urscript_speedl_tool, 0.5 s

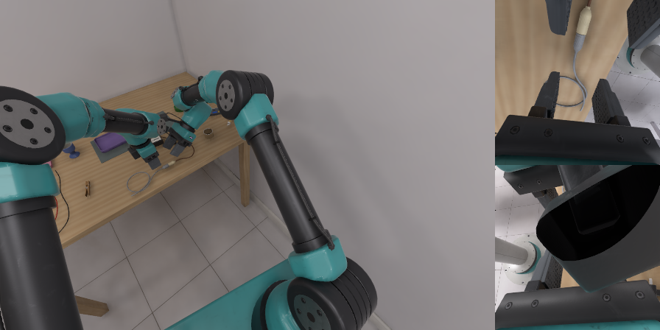R -303 612 587, -59 56 -58, -69 1 72, 46. L -367 617 530, 2 100 2, 69 0 -73, 46. Camera 696, 0 77 64, 100 0 0

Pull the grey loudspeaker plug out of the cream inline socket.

speedl(in_tool([-0.012, 0.003, 0.018, -0.04, 0.00, 0.03]), a=5) # right
rq_move(156) # right
speedl(in_tool([0.008, -0.004, 0.023, 0.00, 0.00, 0.04]), a=5) # left
rq_move(151) # left
